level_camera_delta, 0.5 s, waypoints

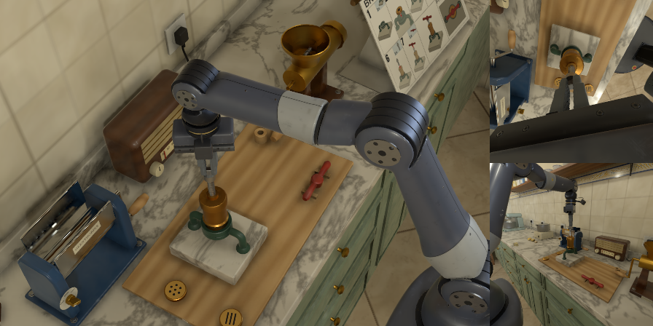R -122 1011 834, 0 100 0, 100 0 1, 9. Base. Camera 1296, -4 77 64, 100 5 0

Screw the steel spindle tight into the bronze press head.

R499500498499619500491 B500500500
